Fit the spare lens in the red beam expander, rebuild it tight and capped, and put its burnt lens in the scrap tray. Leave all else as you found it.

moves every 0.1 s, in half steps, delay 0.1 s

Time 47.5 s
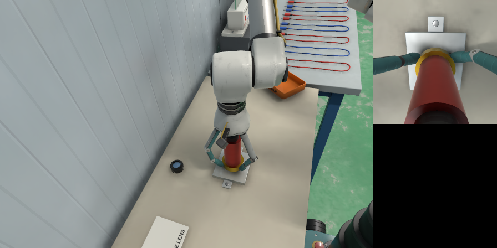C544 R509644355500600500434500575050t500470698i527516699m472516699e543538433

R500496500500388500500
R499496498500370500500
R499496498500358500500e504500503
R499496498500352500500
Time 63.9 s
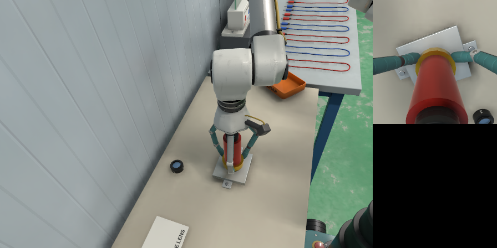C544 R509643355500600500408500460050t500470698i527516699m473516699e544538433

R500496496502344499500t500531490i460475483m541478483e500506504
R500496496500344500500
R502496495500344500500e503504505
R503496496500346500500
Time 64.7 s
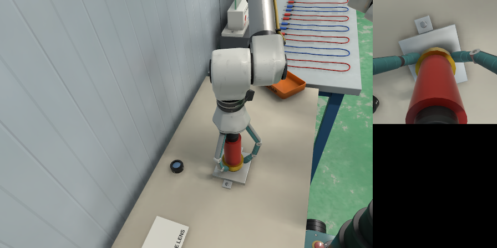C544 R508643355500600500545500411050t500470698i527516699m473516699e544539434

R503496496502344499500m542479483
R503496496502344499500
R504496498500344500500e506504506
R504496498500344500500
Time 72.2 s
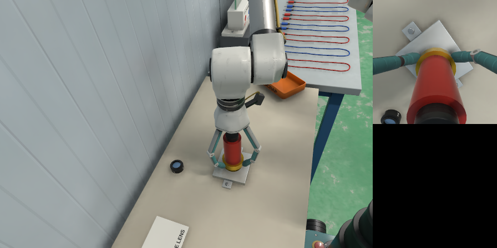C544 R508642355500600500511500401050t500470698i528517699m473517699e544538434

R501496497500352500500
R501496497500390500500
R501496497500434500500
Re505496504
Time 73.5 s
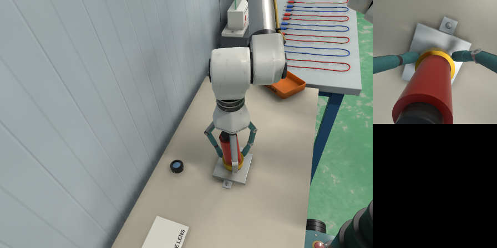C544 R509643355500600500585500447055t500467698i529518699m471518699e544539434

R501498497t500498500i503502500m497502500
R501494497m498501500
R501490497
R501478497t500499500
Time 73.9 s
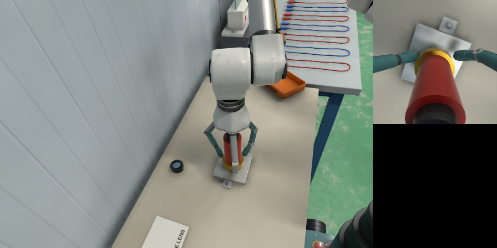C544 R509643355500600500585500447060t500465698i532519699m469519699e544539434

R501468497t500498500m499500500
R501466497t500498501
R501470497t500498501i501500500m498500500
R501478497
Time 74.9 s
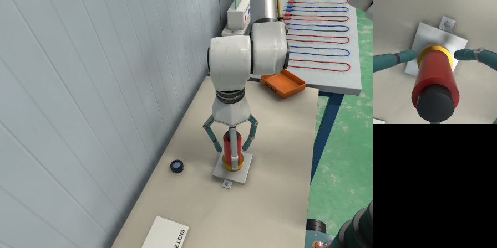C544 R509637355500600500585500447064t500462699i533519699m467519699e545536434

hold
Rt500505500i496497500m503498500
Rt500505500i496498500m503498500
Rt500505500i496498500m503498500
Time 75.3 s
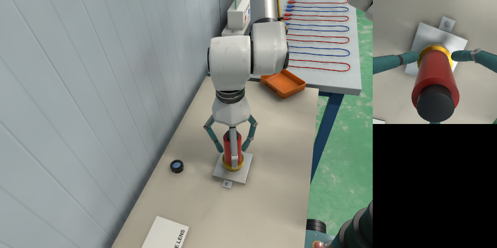C544 R509637355500600500585500447054t500468699i529517699m471517699e545536434

Rt500505500i496498500m503498500
Rt500505500i496498500m503498500
Rt500505500i496498500m503498500
Rt500499500i496498500m503498500
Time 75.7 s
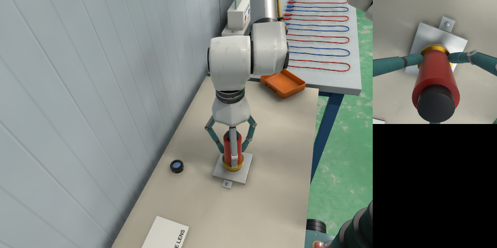C544 R509637355500600500585500447044t500473699i525514699m474515699e545536434

Rt500499500i501500500m503498501
Rt500502499i499499499m501500500
Rt500509498i492495498m507496498
Rt500514497i485491496m514492496
Rt500515496i482489494m517490494
R503488496
R503476496t500510498i488493497m511493497
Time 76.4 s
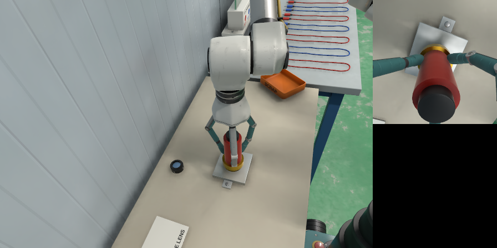C544 R509637355500600500585500447039t500476699i522513699m477513699e545536434

R503462496
R503450496
R501430497t500511497i487493496m512493496e522464504
R501408497t500510497i488493496m512494496e531448504
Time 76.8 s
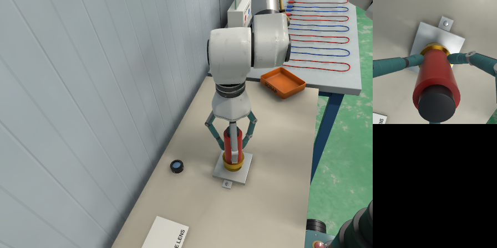C544 R509632355500600500585500447039t500476699i522514699m477513699e546534434

R501388497
R501380497t500510497i486491496m514492496
R501388497t500512497i484490495m515490495
R501408497t500513497i482489494m517489495
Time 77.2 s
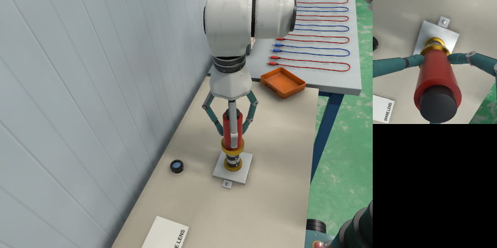C544 R509616355500600500585500447039t500476699i522514699m477514699e551526434

R503438496
Rt500513496
Rm517490495
hold
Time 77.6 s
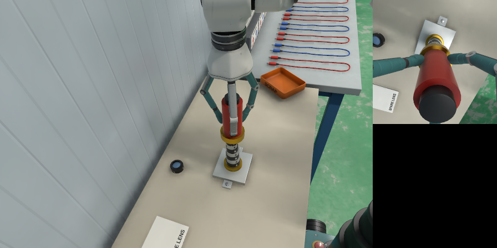C544 R509606355500600500585500447038t500476699i522514699m477514699e554521433

hold
R501496497
R500496496
R496496480e493494490
R489496458e477488474
R481498426e454484448
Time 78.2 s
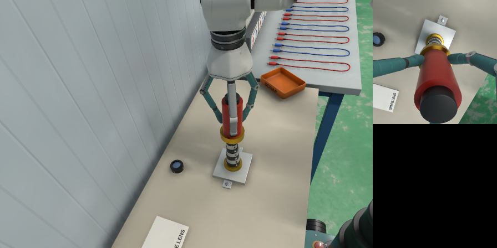C544 R508606354500600500585500447038t500477699i522514699m477514699e553521433

R473498399e435484426
R469506378e424486409
R468516372e419496400
R471538382e424510409
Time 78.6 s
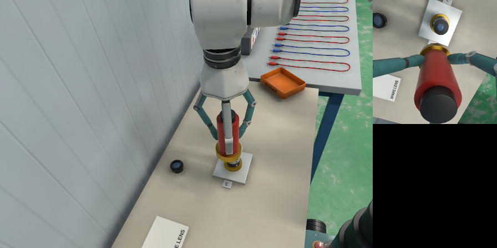C544 R505606342501600500585500447038t500477699i522514699m477514699e544518422

R476562400e432524423
R484592432e441542445
R491614457e450554466
R497626481e457562480
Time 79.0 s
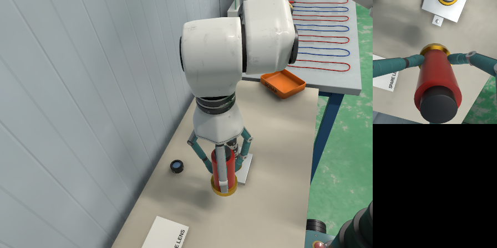C544 R500617325501600501585500447038t500477699i522514699m477514699e533520408

R500626491e464564492
R503608496e471556493
R505586497t500512497i481489494m518491495
R504562498
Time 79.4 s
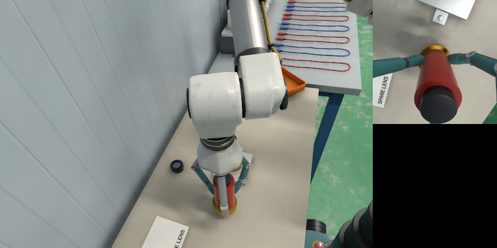C544 R500636324501600500585499447038t500477699i522514699m477514699e526529405

R504544498
R501526497
hold
hold
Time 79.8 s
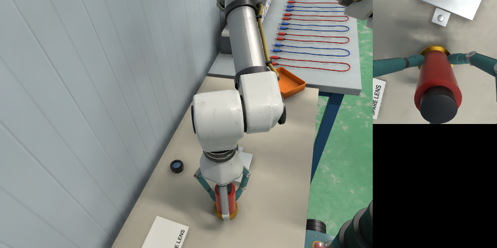C544 R500643324500600500585500447038t500477699i522514699m477514699e524534405

hold
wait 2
Rt500509498i486492496m513493496
R501500497501498502500t500503499i495497499m504497499
Rt500499500i501500500m499500500
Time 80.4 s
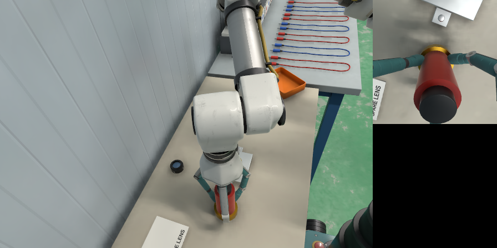C544 R500643324500600500585500447039t500476699i522514699m477514699e524534404

R503496496500500500500t500499500i501501500m499501500
R503480496t500499500i502501500m499501500
R501460497t500498500i502501500m498502500
R502426499t500493500i504502500m495503500
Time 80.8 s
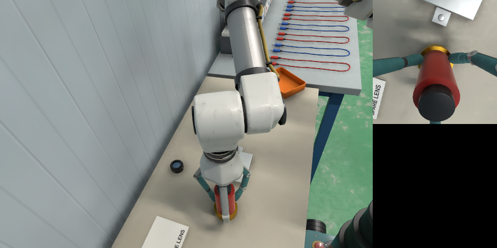C544 R500642324500600500585500447043t500474699i525515699m475515699e524534404

R502398499t500490500i506503500m494503500e528446510
R504374503e538434516
R507366512e546430523
R513372536i502500500m499500500
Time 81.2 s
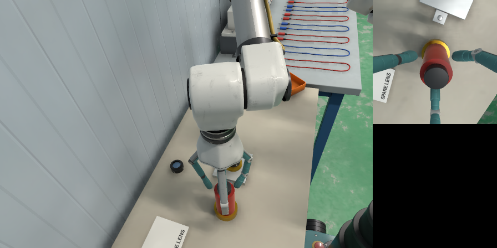C544 R500627324500600500585500447059t500464699i530518700m469518699e528527406

R521388564i501500500
R530416593
R535446615e585490604
R538480621e584508605
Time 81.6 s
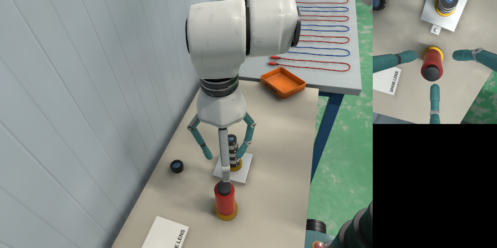C544 R502612332500600500585500447060t500464699i531518699m469518699e537519414

R534512614e577520597
R529550591
R520582567
R514610538
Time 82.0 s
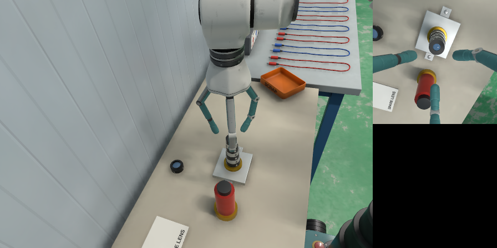C544 R508613351500600499585500447060t500464699i531518699m469518699e549521430

R507624517e482566521
R505622504
R504608498501500502500
R503586496
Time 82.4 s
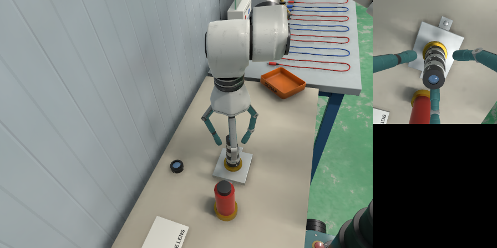C544 R508631355501600500585499447060t500464699i531518699m469518699e547531434

R503564496
R503538496
hold
hold
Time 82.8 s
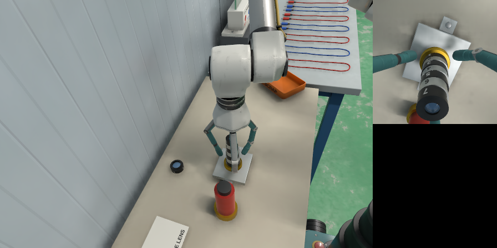C544 R509642355500600500585500447060t500464699i531518699m469518699e544538433

R501500497
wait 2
Rt500504500i496497500m504498500
hold
Rt500504500i496498500m504498500
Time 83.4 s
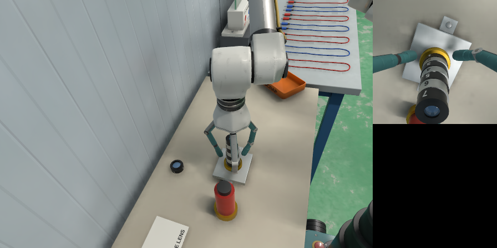C544 R509642355500600500585500447058t500465699i531518700m470518699e544538434

Rt500504500i495498500m504497500
Rt500504500i495498500m504497500
Rt500504500i496497500m504497500
Rt500504500i496497500m504498500
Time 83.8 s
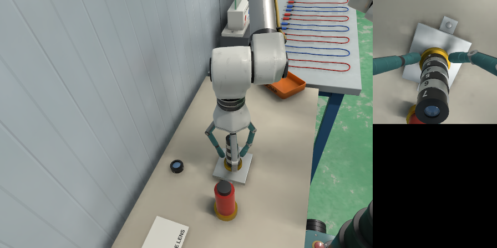C544 R509642355500600500585500447045t500470699i524514699m475514699e544538434

Rt500504500i496497500m504498500
Rt500504500i496498500m504498500
Rt500504500i499500500m504498500
Rt500504501m500501500
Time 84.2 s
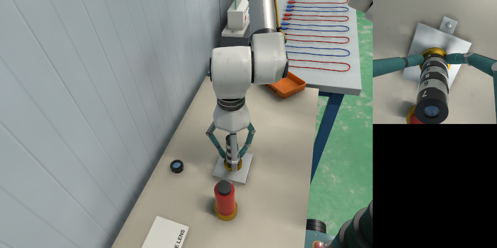C544 R509642355500600500585500447035t500476699i521512700m479512700e544538434

Rt500502500i495497499m504498499
Rt500505498i489494497m509494497
Rt500507497i487493496m512492496
R501494497m511494496
R501486497
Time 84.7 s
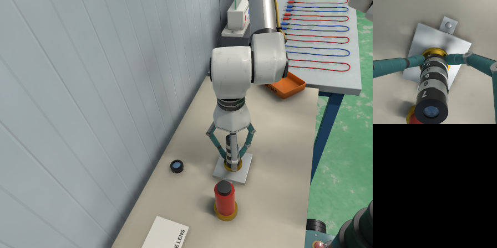C544 R509642355500600500585500447033t500477699i520511700m480511699e544538434

R501476502i489495497
R502466508
R502466521e530480518
R501472540
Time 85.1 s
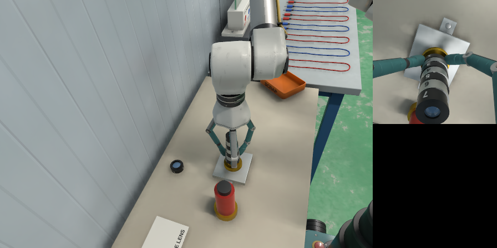C544 R509639356500600500585500447033t500477699i519511700m480511699e545537434

R501486561
R502500580
R502512592
R500522598
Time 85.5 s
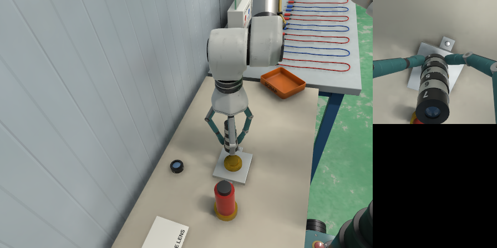C544 R509637365500600500585500447033t500478699i519511700m480511699e552536439

R502528597e568532550
R501534590e566528546
R501536579
R501534561
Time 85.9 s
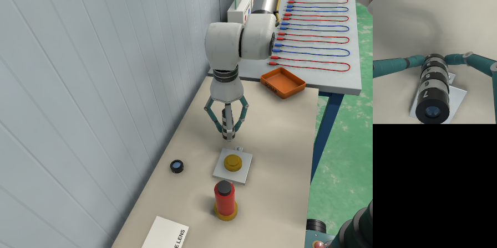C544 R508642380500600500585500447033t500478699i519511700m480511699e562541448

R502532542
R501528527
R502522512
R501512506
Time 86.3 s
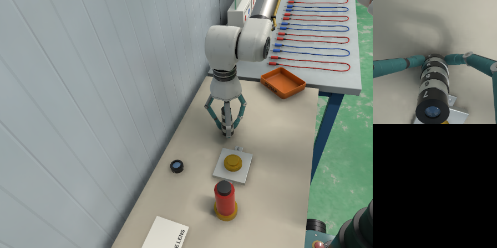C544 R509647387500600500585500447033t500478699i519511700m480511699e567544451

hold
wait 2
R501498497t500505499i492496498m509496498
Rt500502499i497499499m503499499
Rt500499500i501500500m499500500
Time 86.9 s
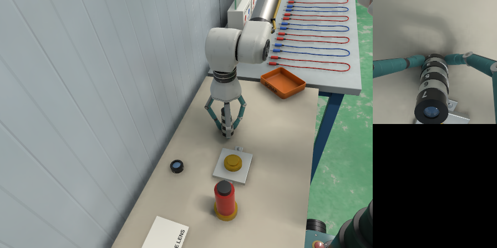C544 R509649388500600500585500447034t500477699i520511700m479512699e568546452

R501494497t500499500i501501500m499501500
R501480497t500498500i501501500m498501500
R501456497t500498500i502501500m498501500
R503422496501500502500t500494500i506503500m495503500
R503392496t500493500i507504500m494503500e529450498
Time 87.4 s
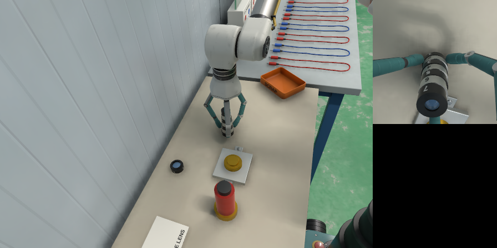C544 R508645388500600500585500447039t500474699i522513700m477513699e568545452

R499372494e533440498
R495366491501500502500e527436490
R482386483501500502500t500499501m499501500
R466414471
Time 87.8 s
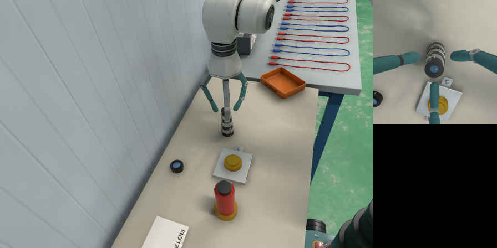C544 R508629388498600500585501447052t500468699i529516700m472516699e572536451

R443454453501500502500
R423488437501500502500
R407522425502500504500e394498439
R396542417e385506430
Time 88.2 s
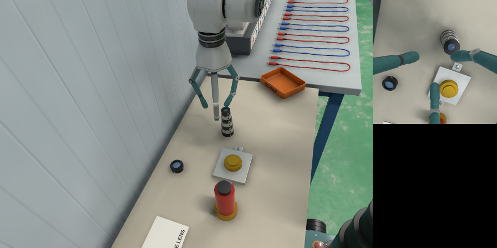C544 R499620381498600501585502447053t500467700i529516700m471516699e566530446

R390556414e383514422
R390562414502500504500
R394566416
R400568420500500504500
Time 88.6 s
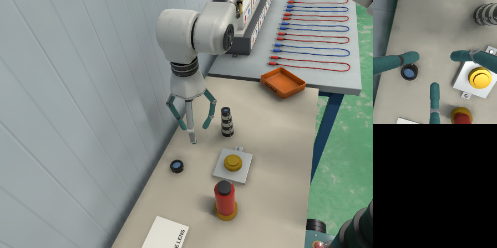C544 R485627370497600502585504447053t500467700i529516700m471516699e547531434

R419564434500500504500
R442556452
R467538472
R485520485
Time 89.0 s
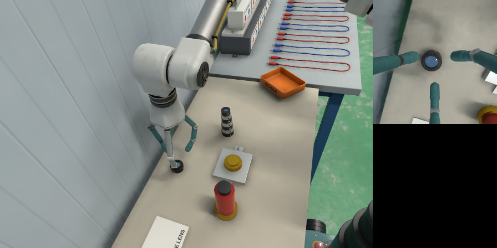C544 R470638359496600502585505447053t500467700i529516700m471516699e534538423

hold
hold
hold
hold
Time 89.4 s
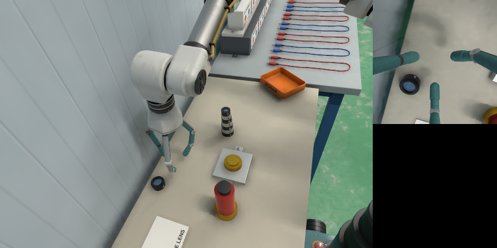C544 R468640358495600502585505447053t500467700i529516700m471516699e532540421

R501498497
R493490490501506502500
R481484478500514504500e489488479
R464482458501520506500
R447488440502524508500
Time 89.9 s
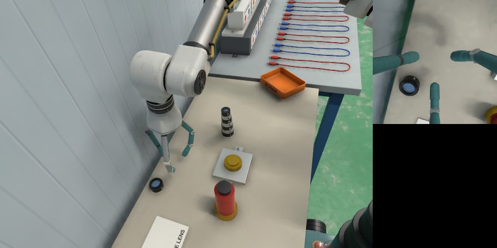C544 R468640358495600502584506446053t500467700i529516700m471516699e531539420

R442504434502526508500
R443520435501528511500
R458536452501530511500
R473546467499528512500e475526466
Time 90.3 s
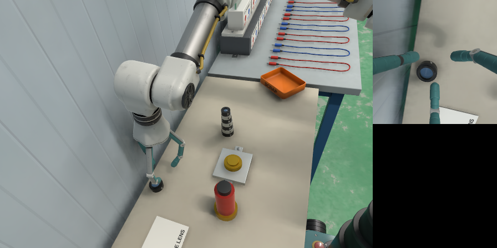C544 R459639349491600504575509435053t500467700i529516700m471516699e525540410

R489548483500526509500e486522483
R497540490500524509500e490518490
R500524496e497512499
R503514496e497510499
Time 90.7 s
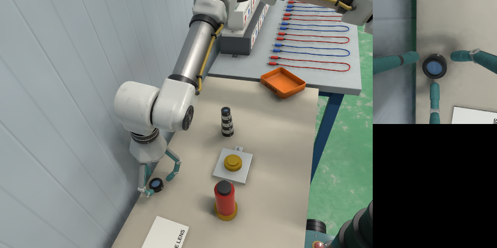C544 R455646345487599506564513424053t500467700i529516700m471516699e522543406

Re500502500
R503502496498502501500
R503500496
hold
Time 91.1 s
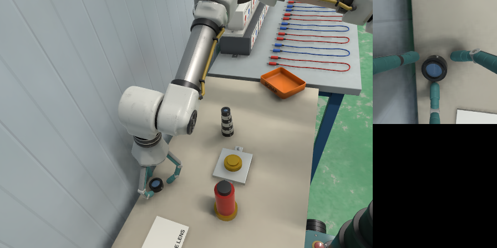C544 R455648345485599506561514422053t500467700i529516700m471516699e522543406

R502498499500500500500
R500484500i500501500
R500468500
R499454498
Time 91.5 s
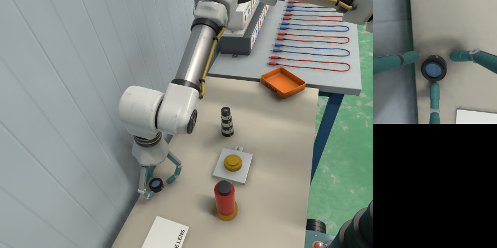C544 R455648345486599506561513422053t500467700i528516699m471516699e522543406

R499450498
R501462497
hold
hold
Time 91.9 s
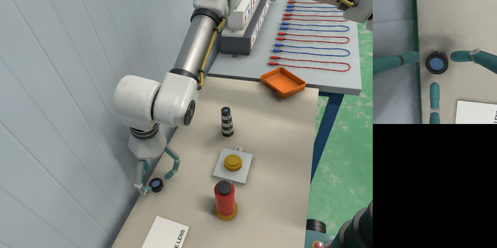C544 R455641345485599506561514422053t500467700i528516700m471516699e523540407

R501494497
hold
hold
R500516496500504500500
